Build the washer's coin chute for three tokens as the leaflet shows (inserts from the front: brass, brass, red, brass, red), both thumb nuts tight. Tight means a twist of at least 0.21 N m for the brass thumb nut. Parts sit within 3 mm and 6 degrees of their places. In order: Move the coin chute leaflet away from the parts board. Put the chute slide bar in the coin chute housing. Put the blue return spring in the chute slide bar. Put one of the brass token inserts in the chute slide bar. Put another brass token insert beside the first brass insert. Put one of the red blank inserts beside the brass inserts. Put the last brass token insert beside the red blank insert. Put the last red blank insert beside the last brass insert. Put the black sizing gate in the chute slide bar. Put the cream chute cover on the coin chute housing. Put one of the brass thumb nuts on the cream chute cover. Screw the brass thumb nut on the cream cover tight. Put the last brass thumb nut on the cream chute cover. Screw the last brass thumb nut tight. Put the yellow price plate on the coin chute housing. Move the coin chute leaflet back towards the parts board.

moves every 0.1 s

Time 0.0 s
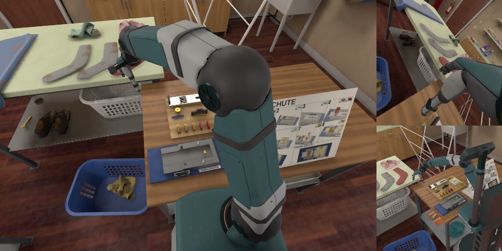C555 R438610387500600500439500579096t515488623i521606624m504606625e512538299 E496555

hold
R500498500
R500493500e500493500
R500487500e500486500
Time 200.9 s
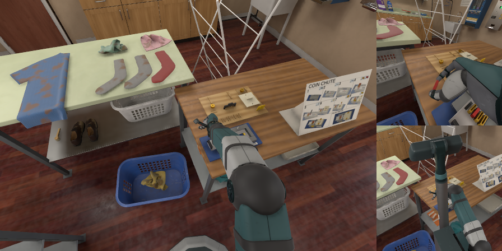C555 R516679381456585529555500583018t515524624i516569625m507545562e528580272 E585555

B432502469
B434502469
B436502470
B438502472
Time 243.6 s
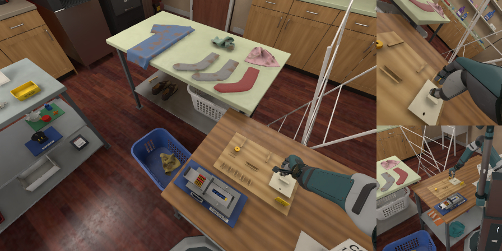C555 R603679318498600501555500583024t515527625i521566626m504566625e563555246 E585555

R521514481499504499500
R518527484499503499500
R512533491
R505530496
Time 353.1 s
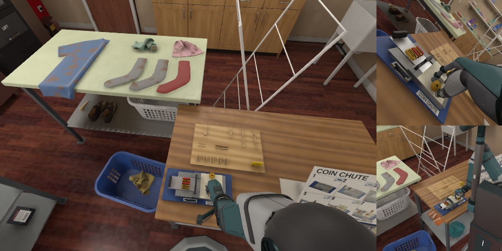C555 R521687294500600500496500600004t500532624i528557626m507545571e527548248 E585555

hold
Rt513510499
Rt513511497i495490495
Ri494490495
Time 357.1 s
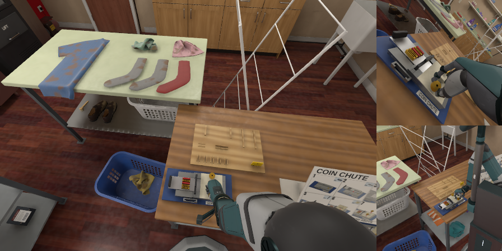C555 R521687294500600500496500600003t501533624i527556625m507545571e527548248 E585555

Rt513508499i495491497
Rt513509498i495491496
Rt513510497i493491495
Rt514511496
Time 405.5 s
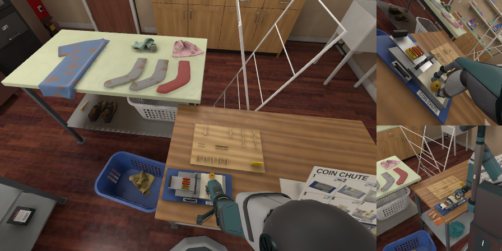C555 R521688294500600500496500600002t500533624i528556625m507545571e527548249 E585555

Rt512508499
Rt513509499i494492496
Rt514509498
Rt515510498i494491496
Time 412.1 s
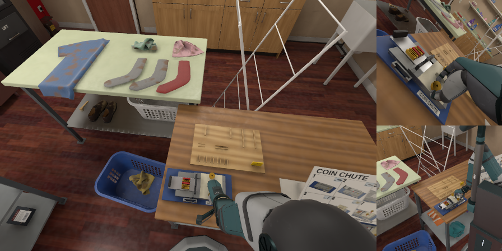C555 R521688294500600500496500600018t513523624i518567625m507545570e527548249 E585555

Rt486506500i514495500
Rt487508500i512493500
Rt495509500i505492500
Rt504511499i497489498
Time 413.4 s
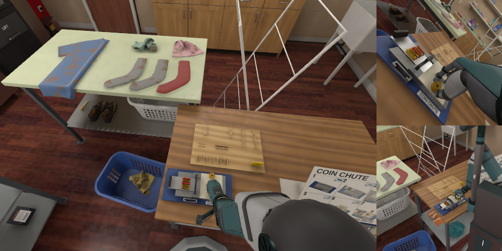C555 R521688294500600500495500600007t502530623i522559625m507545570e527549249 E585555

Ri496489496
Rt514513497i497489496
Rt514507499i498495498
Rt514498501i498504500
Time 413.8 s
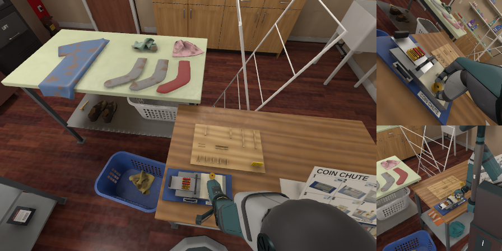C555 R520688294500600500495500600009t501528623i517560625m507545570e527549249 E585555

Rt514495501i498508500
Rt512496501
hold
hold
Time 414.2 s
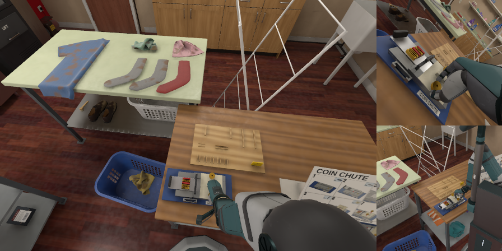C555 R521688294500600500496500600018t515523624i515567625m507545570e527548249 E585555

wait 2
Rt500501500i500501500m499499503
Ri500502500m499499504
Rt500498500i500505500
Rt500497500
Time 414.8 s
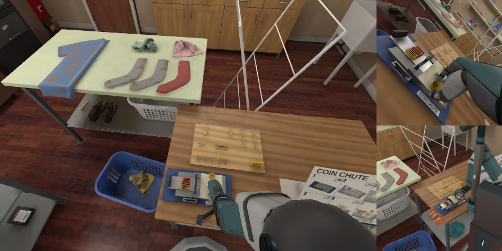C555 R521688294500600500496500600019t515523624i515570625m506544574e527548249 E585555

hold
hold
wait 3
R500494500
R500486500t500502500i500499500
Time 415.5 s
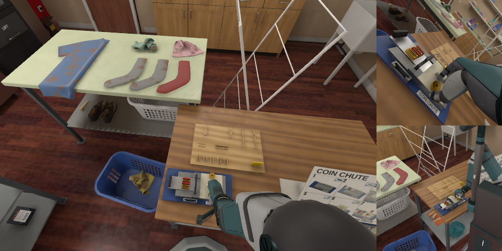C555 R521687294500600500496500600023t515521624i515573625m506544574e527548248 E585555

R500479500t500504500i500496500
R500477499
R500483500t500501500i499500500
R500492500t500505499i500496499m500500499
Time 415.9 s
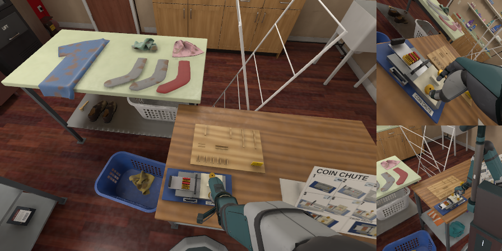C555 R521679294500600500496500600018t515524624i515570625m506544574e528542240 E585555

Rt501500500i500500501m501500500
Rt501504499i501495499m500500499
Rt500498501i500501501
Rt500502500i500497499m499500500
Rt500502500i500498500
Rt500497501i500505501m500499506
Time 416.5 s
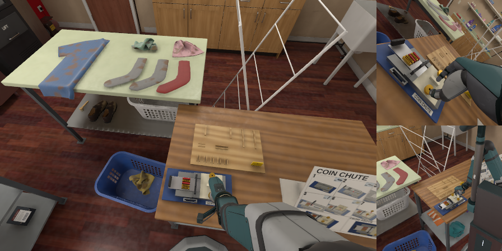C555 R521678294500600500496500600014t516527624i516567625m506544573e528541240 E585555

Rt499483503i501518503m499504525
Rt500473502i503528502m498528546
Rt500471499i504525499m499552543
Rt500476496i502519496m500552525
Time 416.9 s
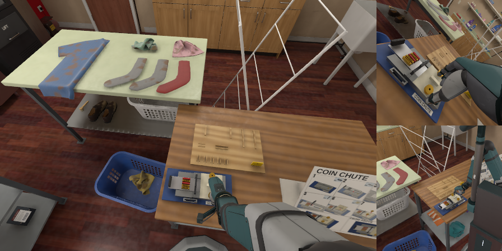C555 R521678294500600500496500600064t515503626i518594627m505567619e528541240 E585555

Ri503511497m499532507
Rm500517500
Rm500510499
hold
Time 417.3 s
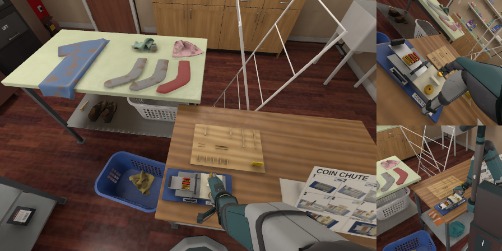C555 R521678294500600500496500600096t515488623i521604625m504603625e528541240 E585555

R501500501t500508502i500496501m500495500
R505500508500501500500t500517502i500488501m500487501
R511500518500503500500t500516501m500487500
R518499529500505500500t500511500i500493499m500488500
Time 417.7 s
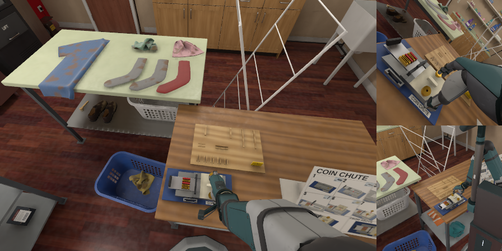C555 R523678296500600500497500600081t515499625i521595627m504596626e529542241 E585555

R524499536500506500500t500510500i500493499m500488500
R526499540500506499500t500513500i500490500m500488500
R527500541500505499500t500512500i500489500m500488500
R527500541500505499500t500510500i500489500m500488500
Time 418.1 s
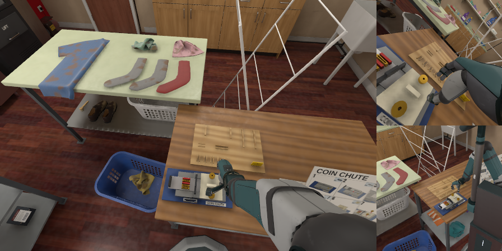C555 R533678313500600499506501600051t515516625i521583626m505580625e533546246 E585555

R526499539501505500500t500509500i500489500m500488500
R522499532501504500500t500509500i500488500m500488500
R517499523t500509500i500488500m500495500
R510499513501501500500t500504500i500493500m500496500
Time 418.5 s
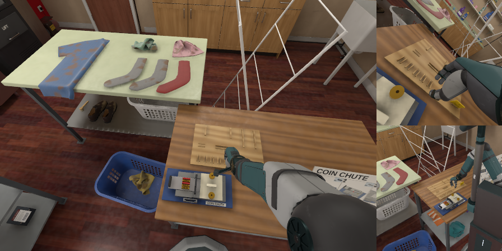C555 R541678326500600499511501599029t515525625i521570626m505567626e537551251 E585555

Rt500501499i500497499
Rt501505498i500496498m500496499
R500500499500500500500t500502500i500499500m500499500
hold
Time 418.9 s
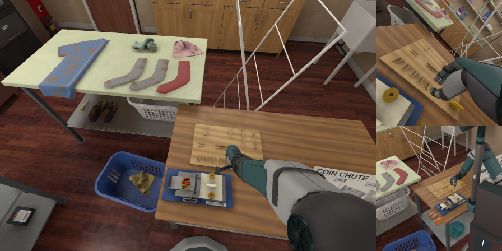C555 R543678328500600500512500599019t515530624i521563624m505564625e537551252 E585555

hold
B507500500
B521500501
B537500506
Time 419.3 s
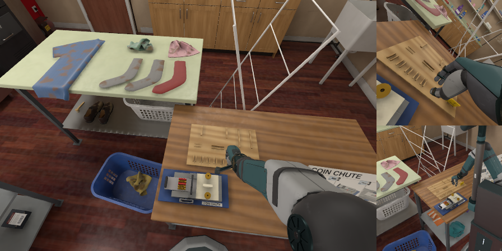C555 R543678328501600500512500599020t515530625i521564626m505564625e536551252 E585555

B549501512
B557502512
B559502511
B555502508
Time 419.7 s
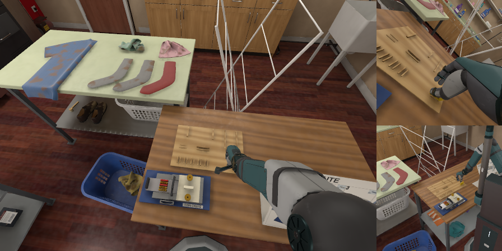C555 R543678328500600500512500599020t515530625i521564626m505564625e534551252 E585555

B547502507
B535502505
B519502503
hold
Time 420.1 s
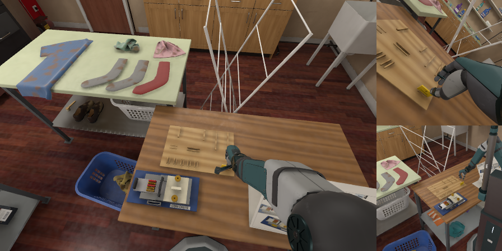C555 R542678328500600500512500599020t515530625i521564626m505564625e536551252 E585555

hold
hold
hold
hold
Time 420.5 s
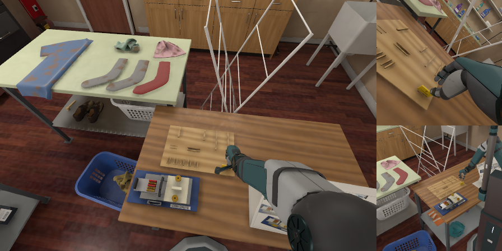C555 R543678328500600500512500599020t515530625i521564626m505564625e537551252 E585555

hold
hold
R500502500 B500500500
R499511501500501501500
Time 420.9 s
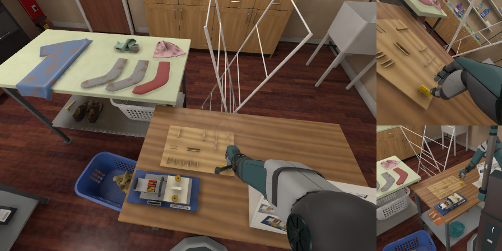C555 R543678328500600500512500599020t515530625i521564626m505564625e537551252 E585555

R498520501
R498526501500501501500
R499525501
R499521500
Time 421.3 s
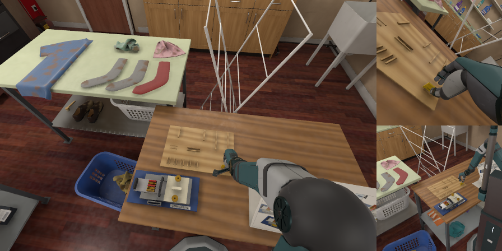C555 R542689329499600500513500599020t515530625i521564626m505564625e537558258 E585555

R500516500
R500509500
hold
R500500499
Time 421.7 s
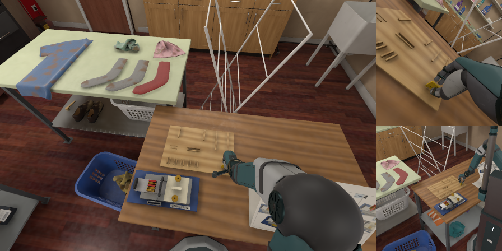C555 R542692329499600500513500599020t515530625i521564626m505564625e538561260 E585555

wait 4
R501500500
hold
hold
hold
Rt500505500i500494500m500495500
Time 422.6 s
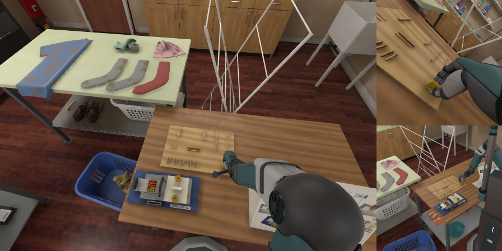C555 R542692329499600500514500599020t515530625i521564626m505564625e538561260 E585555

hold
Rt500505500i500494500m500494500
Rt500505500i500494500m500494500
Rt500505500i500494500m500494500
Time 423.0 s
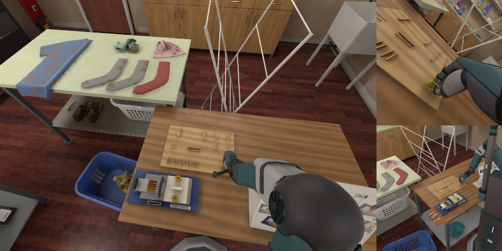C555 R542692329499600500513500599007t515535625i521557626m505557626e538561260 E585555

Rt500505500i500493500m500494500
Rt500506500m500495500
Rt500506498i500496498m500498499
Rt501512495i499493496m500497497
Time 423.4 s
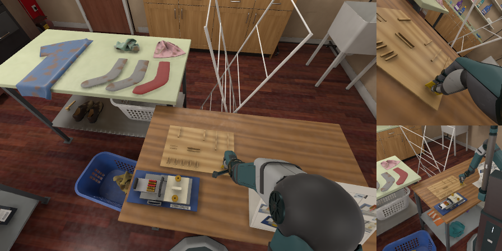C555 R542692329499600500513500599000t515537626i521553626m505553626e538561260 E585555

Rt502517492i499490495m500496496
Rt502517493
Rt502517494i499488496m500494498
hold
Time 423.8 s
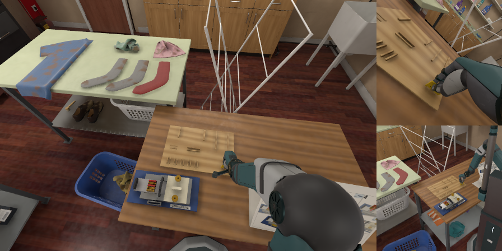C555 R542692329499600500514500599000t515539624i522553626m504554625e538561260 E585555

Ri498488495
hold
hold
hold
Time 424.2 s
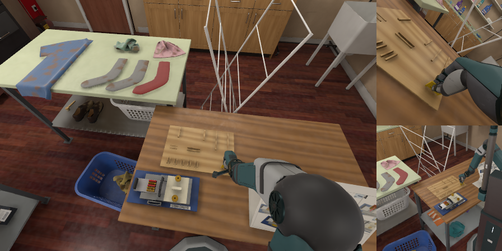C555 R542692329499600500513500599000t515539624i520553626m504553626e538561260 E585555

hold
R500496499
R500489499
R500479500
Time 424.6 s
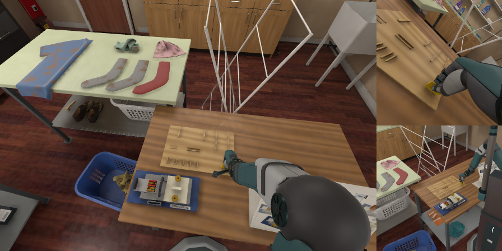C555 R542690328499600500513500599000t515539624i520553626m504553626e538559259 E585555

R500469500
R500463495
R501459487500501500500
R502467474
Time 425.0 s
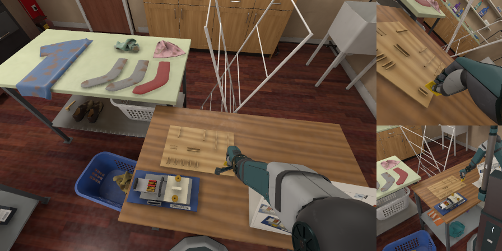C555 R543674325499600501514500599000t515539624i520553626m504553626e537549250 E585555

R502483459500502500500
R502496450499502500500
R503500448499502500500
R503500454499502500500
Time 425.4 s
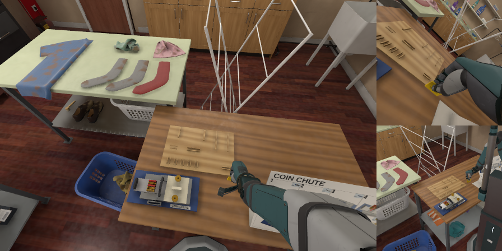C555 R543672305499600500517500599000t515539624i520553626m504553626e537541238 E585555

R502500463500502500500
R501500476
R501500489499501500500
hold
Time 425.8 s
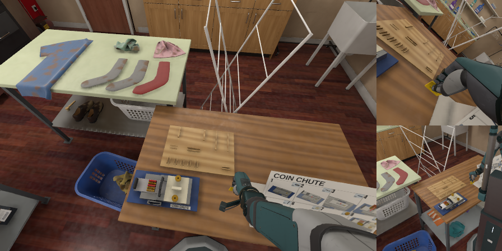C555 R544672297499600500519500598000t515539624i520553626m504553626e537538234 E585555

hold
hold
B497500500
B490500501
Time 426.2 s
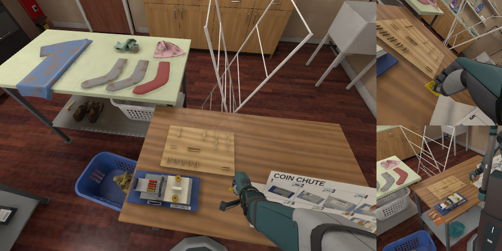C555 R544672297499600500519500598000t515539624i520553626m504553626e536538233 E585555

R499500500 B478500503
Rt501517494 B466500504
B456500506
B448500507
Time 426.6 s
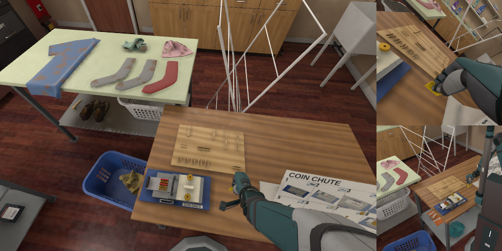C555 R544672297499600500519501598000t515539624i520553626m504553626e539538234 E585555

B440499508
B435499508
B431499507
B430500506
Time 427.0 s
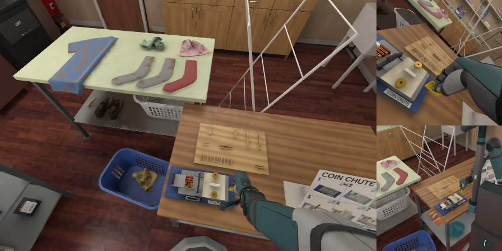C555 R544672297499600500519501598000t515539624i520553626m504553626e540538234 E585555

B432500506
B436500507
B441499507
B449500506
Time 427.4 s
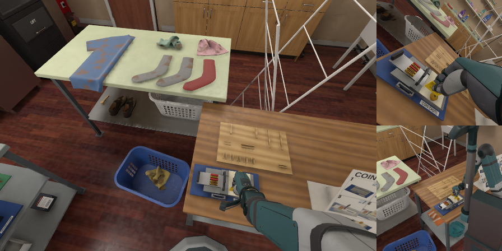C555 R544672297499600500519500598000t515539624i520553626m504553626e540538234 E585555

B458500503
B468500503
B480500503
B491500501
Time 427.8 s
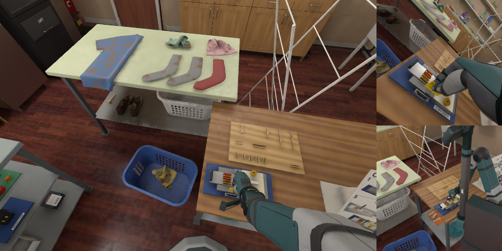C555 R544672297499600500519500598000t515539624i520553626m504553626e538538234 E585555

hold
hold
hold
hold
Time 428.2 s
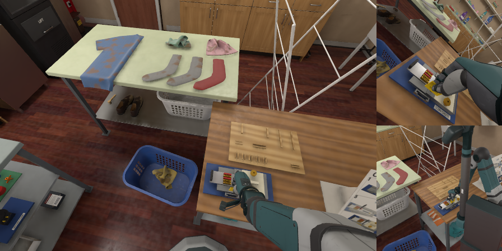C555 R544672297499600500519501598000t515539624i520553626m504553626e537538234 E585555

R500508499501500500500 B500500500
R501516498501499499500
R500524497502499499500
R500527497503499499500
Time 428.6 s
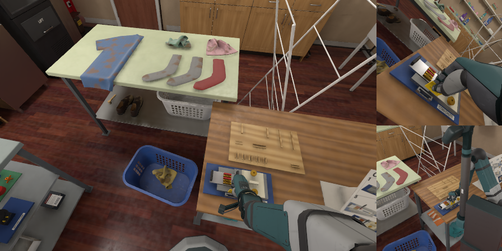C555 R544679296500600502518498598000t515539624i520553626m504553626e538542239 E585555

R500523497502499499500
R500517499
R500509499
hold
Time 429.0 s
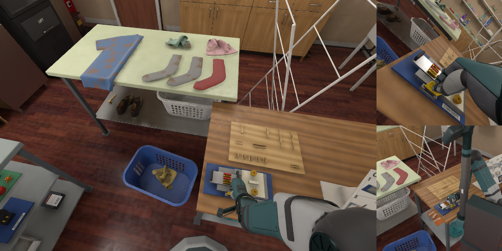C555 R544685295501600503517497598000t515539624i520553626m504553626e539547247 E585555

hold
hold
R500500500
R500502500
R500503500
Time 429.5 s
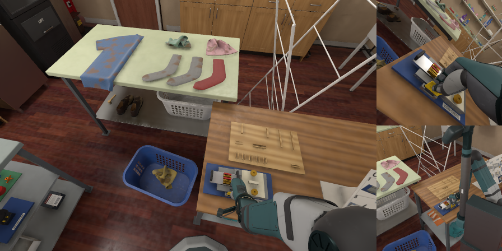C555 R544686295501600503517497598000t515539624i520553626m504553626e539547247 E585555

R500503500
R500503500501500500500
R500503500
R500504500
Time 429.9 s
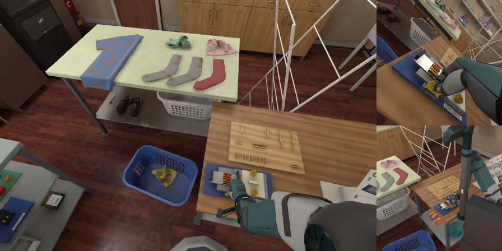C555 R544687296501600504517496598000t515539624i520553626m504553626e539549249 E585555

R500504500
R500505500
R500505500
R500505500
